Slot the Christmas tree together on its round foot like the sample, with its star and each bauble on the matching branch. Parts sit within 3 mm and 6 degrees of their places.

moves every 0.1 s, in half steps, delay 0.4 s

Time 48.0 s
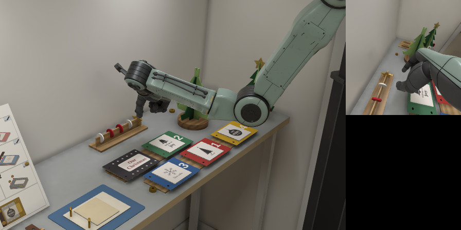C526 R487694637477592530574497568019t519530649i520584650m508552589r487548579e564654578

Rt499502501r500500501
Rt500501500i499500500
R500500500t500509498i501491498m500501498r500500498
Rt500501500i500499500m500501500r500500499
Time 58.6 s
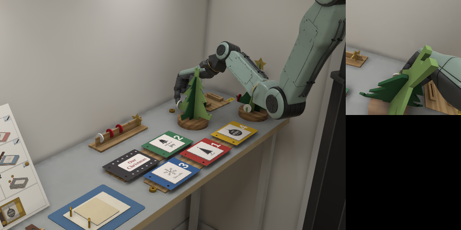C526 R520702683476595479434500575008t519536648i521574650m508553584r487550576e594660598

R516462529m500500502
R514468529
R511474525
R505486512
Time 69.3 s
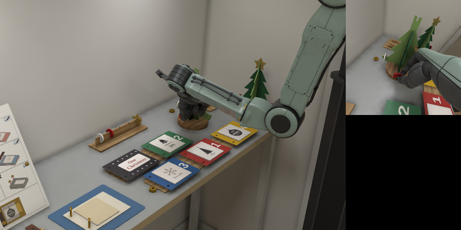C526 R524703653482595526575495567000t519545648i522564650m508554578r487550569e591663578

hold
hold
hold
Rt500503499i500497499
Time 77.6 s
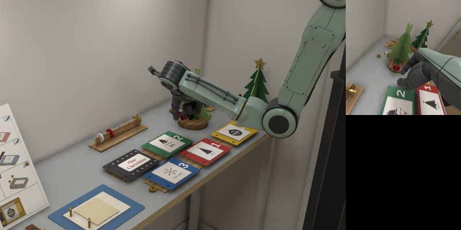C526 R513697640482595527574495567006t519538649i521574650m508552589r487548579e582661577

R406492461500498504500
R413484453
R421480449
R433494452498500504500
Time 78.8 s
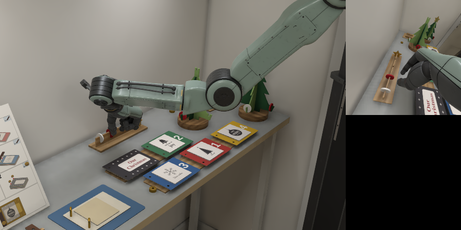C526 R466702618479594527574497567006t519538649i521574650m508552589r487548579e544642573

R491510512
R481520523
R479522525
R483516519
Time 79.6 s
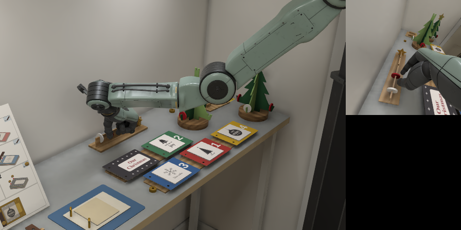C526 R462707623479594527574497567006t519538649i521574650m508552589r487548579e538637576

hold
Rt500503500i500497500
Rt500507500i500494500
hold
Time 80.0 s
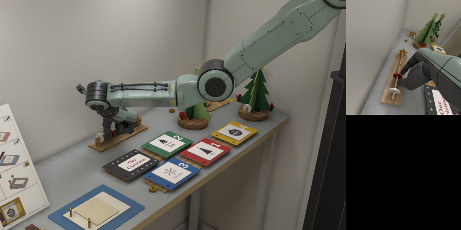C526 R462707623478594527574498567006t519538649i521574650m508552589r487548579e538636576

Rt500506500i501494500
Rt500506500i501494500
Rt500503499
Rt501505498i501495498m500500499r500500499
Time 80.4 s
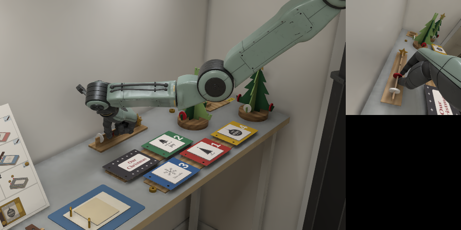C526 R462707623478594527574498567000t519543649i521569651m508552589r487548579e538636576

Rt501507497i501493497m500499496r500500496
R500498500
R500484500t501509498i501492498m500500496r500500496
R504468502m500500496r500500497
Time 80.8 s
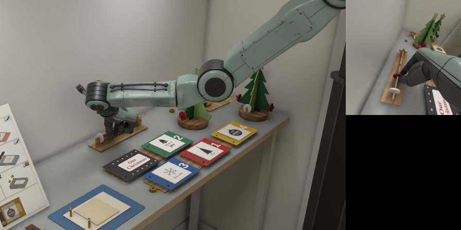C526 R462707623478594527574498567000t519546649i522565651m508552589r487548579e538636576

R518458507t501508498m500500496r500500497
R535456512m500500496r500500497
R559468519
R579488525m500501497r500501498
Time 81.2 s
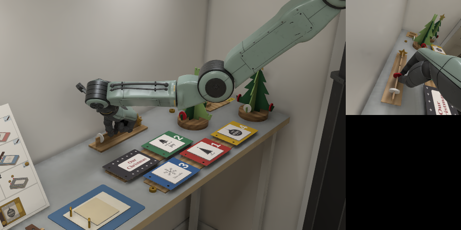C526 R462705623478594527574498567000t519547649i522566651m508552585r487548575e538637576

R590500529
R598504532
R602504532m500501499r500501498
R602502530
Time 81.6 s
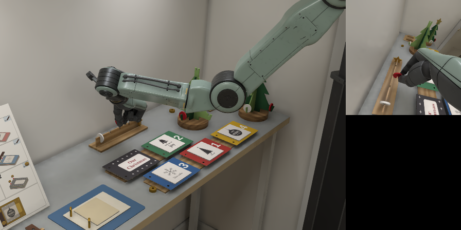C526 R472697627478594527574498568000t519547649i522565651m508552580r487548572e547645576

R603498528
R603494524502502498500
R605490522
R603486520
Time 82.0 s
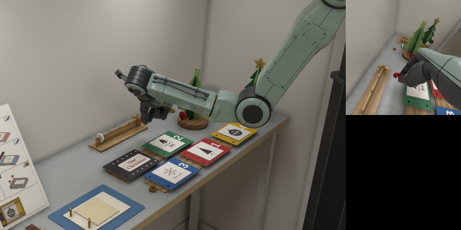C526 R493697633478594526574498568000t519547649i522565651m508553578r487550570e567656577

R603484520
R601480518
R599478522
R596478530
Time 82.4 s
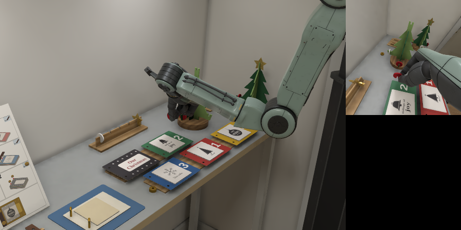C526 R519695639478594527574498567000t519547649i522565651m508553578r487550569e591664575

R594478541500502498500
R585478555
R572478568
R557480581
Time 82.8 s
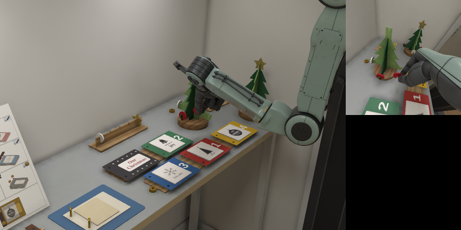C526 R538691643478594527574498567000t519547649i522565651m508553578r487550569e604665571

R541488587
R525498582
R510510565
R496522542
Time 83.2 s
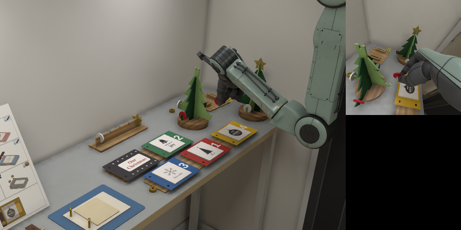C526 R556686656478594526574498567000t519547649i522565651m508553578r487550569e611665567

R489522521
R491512510
hold
hold
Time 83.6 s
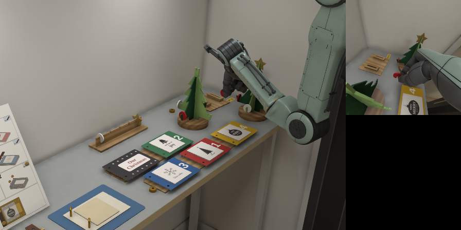C526 R561687672479594527574498567000t519547649i522565651m508553578r487550569e606665572

hold
hold
R484506501502506498500
R470512506504512496500
R461516512
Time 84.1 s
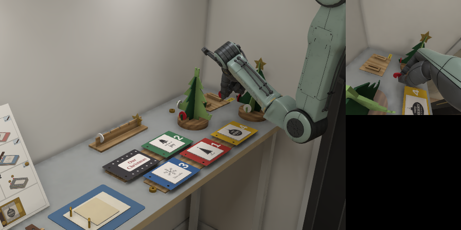C526 R560689674479594527574497567000t519547649i522565651m508553578r487550569e605665573

R461516516
R465516514
R469512512500500500500
R473512512
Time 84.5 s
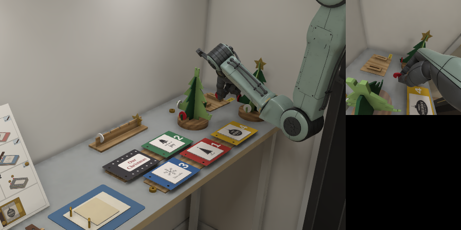C526 R554691675482594530578495562000t519547649i522565651m508553578r487550569e601665577

R477510513
R483510509
R492510506
R498514502
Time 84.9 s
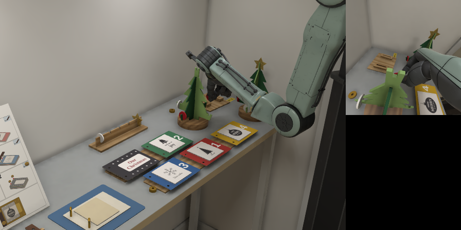C526 R547694678483594530578494562000t519547649i522565651m508553578r487550569e596664581

R500516500
R500516498
R500516498
R500512500
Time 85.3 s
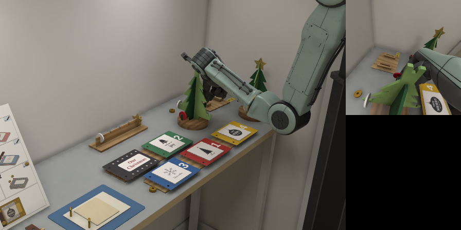C526 R545697680483594530578495562000t519547649i522565651m508553578r487550569e595663582

R500508500
R500504498
R498502496
R496502496
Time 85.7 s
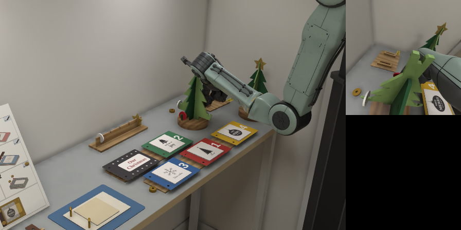C526 R545700680482594530578495562000t519547649i522565651m508553578r487550569e595664582

R496502496
R498502498
R500504500
R502506502
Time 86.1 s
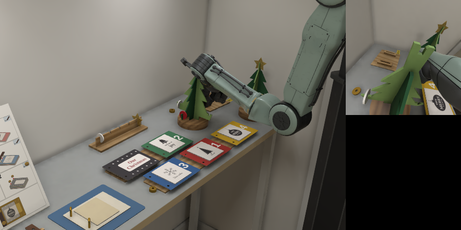C526 R545701679482594530578495562000t519547649i522565651m508553578r487550569e596664581

R502506502
hold
hold
R500500500
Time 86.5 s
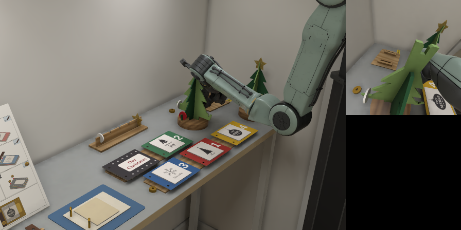C526 R544702679482594530578495562000t519547649i522565651m508553578r487550569e596664581

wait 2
Rt501503499i501495498
Rt500499500i500499500
Ri500501500
Ri500501500
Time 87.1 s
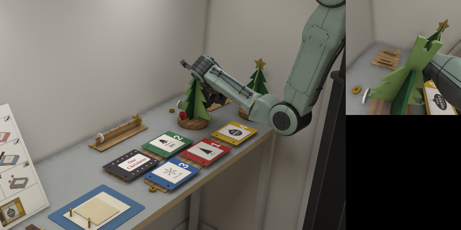C526 R544703679482594530578495562000t519547649i522565651m508553578r487550569e596664581

Rt500499500i500501500
Ri499504500
Rt500496499i499509499m500500501r500500501
Rt500493499i498515498m500499506r500499505
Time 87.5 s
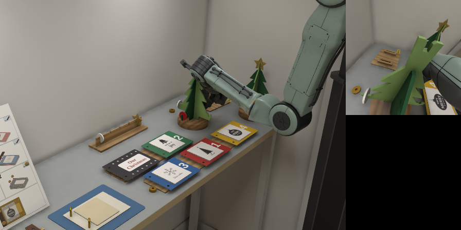C526 R544703679482594530578495562000t519545649i522565651m508553578r487550569e596664581

Ri499513498m500499508r500499507
Rt500497500i499505500m500498505r500499507
Ri500498501m500499504r500499506
Rm500500503
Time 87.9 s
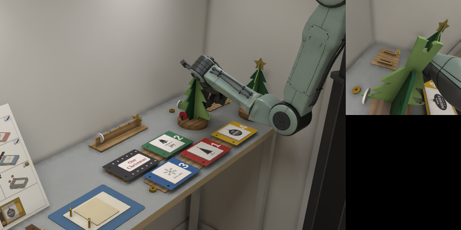C526 R544703679482594530578495562000t519542649i522568651m508553579r487550569e596664581

hold
Rm500501502
R506492496m500501502
R515480489
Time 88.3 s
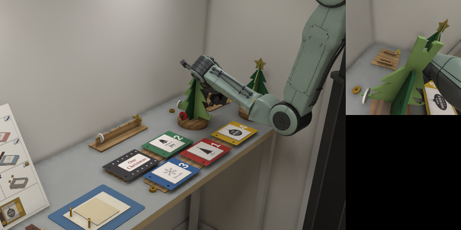C526 R544703679482594530578495562006t519538649i521575650m508551587r487548579e596664581

R525470483
R537462478
R539462476
R537466480
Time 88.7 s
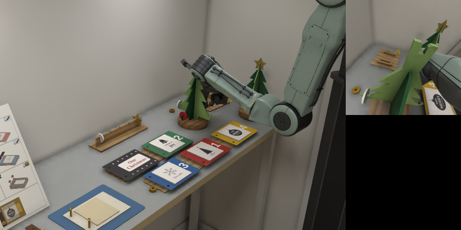C526 R545701678482594530578495563006t519538649i521574650m508553589r487548579e596664581

R525478487
R512492493
hold
hold
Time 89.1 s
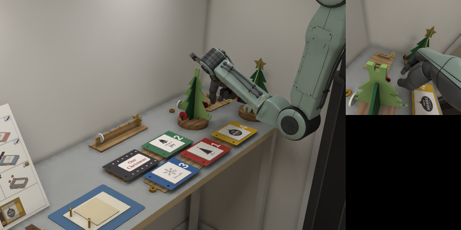C526 R554692673482594530578495563007t519538649i521574650m508553589r487548579e602665576

hold
hold
R500500474504498506500
R495504446509496513500
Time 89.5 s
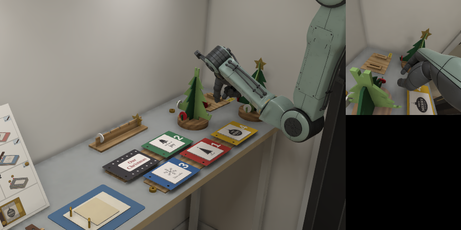C526 R555691672482594530578495562007t519538649i521574650m508553589r487548579e603665575

R484508423513496517500
R469508412515496519500
R449510413511496519500
R430510424509496515500
R418510435505496510500
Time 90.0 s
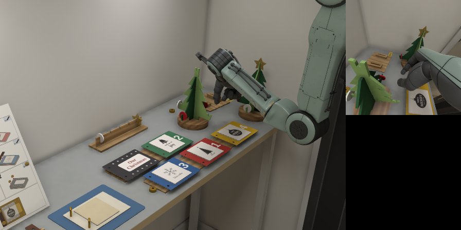C526 R554692665476591534577496564007t519538649i521574650m508553589r487548579e611665567

R409510445504496508500
R405508450502498506500
R403508452
R400506454500498504500
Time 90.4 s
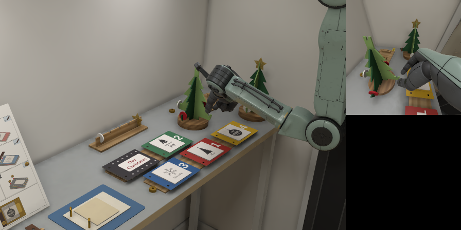C526 R544693649466585541576499565007t519538649i521574650m508553589r487548579e618665565

R400504456
R402504456
R402502454500498502500
R402500454500498504500
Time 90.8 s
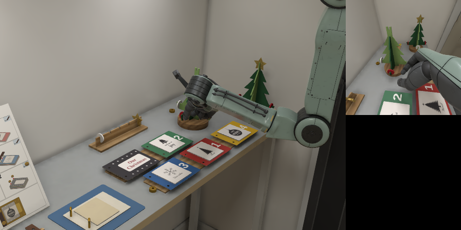C526 R521695636462582543575500566007t519538649i521574650m508553589r487548579e603665570

R402500454
R402500454500498502500
R402500456
R406506457500500502500
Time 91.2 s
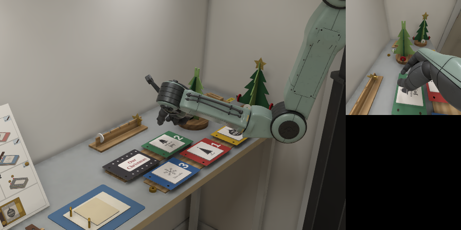C526 R502696628460581544575501566007t519538649i521574650m508553589r487548579e589663571

R410512457
R422522463500498502500
R438530470
R461536482498498502500
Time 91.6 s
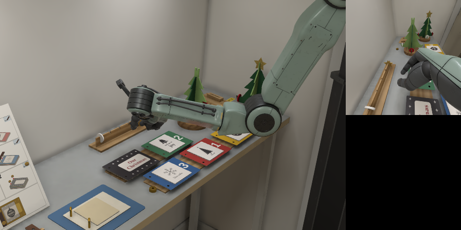C526 R481696618459580544575501567007t519538649i521574650m508553589r487548579e569657569

R480534491
R494522498
hold
hold
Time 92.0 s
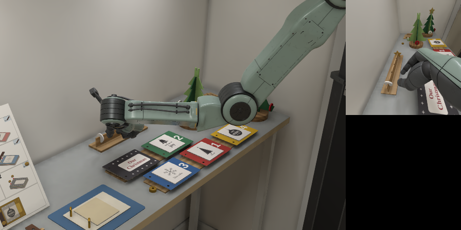C526 R462701609458579545575502567007t519538649i521574650m508553589r487548579e549646565

hold
hold
R487506513
R477510525
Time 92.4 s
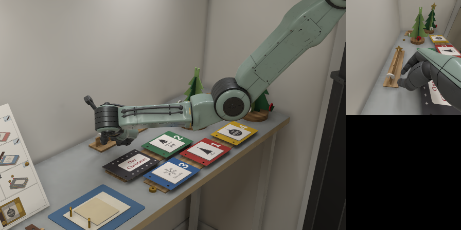C526 R460705608457579544574502567007t519538649i521574650m508553589r487548579e548645565

R477510525500498500500
R483510519
R491506512
hold
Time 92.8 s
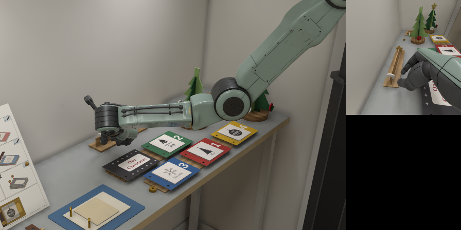C526 R459706610457579544574503567007t519538649i521574650m508553589r487548579e545643566

hold
hold
hold
Rt500504500i500496500
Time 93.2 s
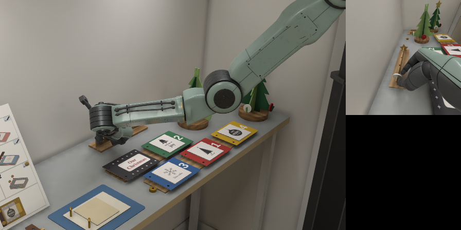C526 R456708614457579544574502568007t519538649i521574650m508553589r487548579e542641567

Rt501505500i501495500
Rt501505500i501495500
Rt500505500i500495500
Rt500504500i500495500
Rt500504500i501495500
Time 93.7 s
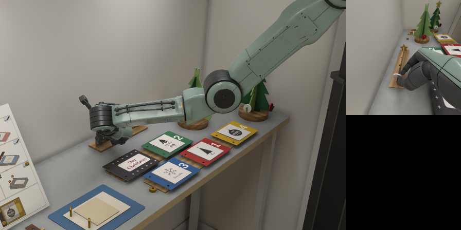C526 R456708614457579544574503568002t519541649i521571650m508553589r487548579e542641567

Rt500505500i501495500
Rt500503499i500496499
Rt501506497i501493497m500500496r500501497
Rr500500496
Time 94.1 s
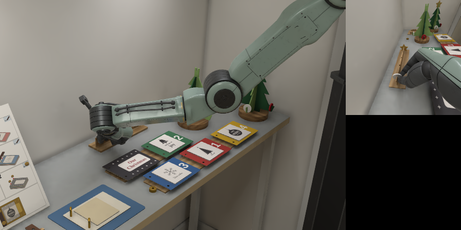C526 R456708614457579544574503568000t520545649i522567651m508553589r487548579e542641567

R500490500t501509498i501492498m500500496
R500476500m500500496r500500497
R506464502500498500500m500500496r500500497
R518460507500494500500
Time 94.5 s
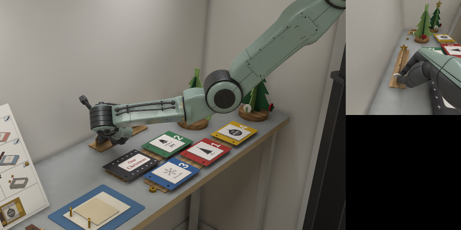C526 R456708614457579544574503568000t519546648i522565650m508553587r487549578e542641567

R527458510500490500500m500500496r500501497
R537464512500486500500
R547476517502484500500
R555484519502480502500m500500498r500501498
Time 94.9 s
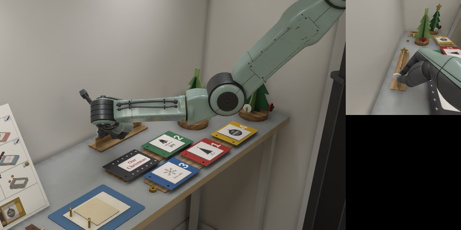C526 R457701614456579543572503569000t519547649i522565651m508553582r487549573e547645568

R557486521502478502500
R565486524502476500500
R571484526500474500500
R578484529500472500500
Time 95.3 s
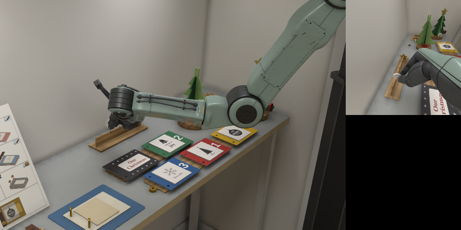C526 R465695617452579538565503576000t519547649i522565651m508553579r487550571e559652569

R584484531502468500500
R590484533502466500500
R594484535500466500500
R590484533500466502500
